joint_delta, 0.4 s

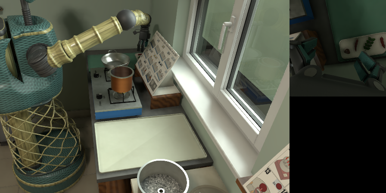R joints 117 11 55 76 -53 -75 92, 834 48 173, -8 -2 -100, 67 74 -7, 112. Torso joints 557. Base. Camera -41 -1590 1006, 40 72 -57, 89 -46 5

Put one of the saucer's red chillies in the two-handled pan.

R430435513375460527378500
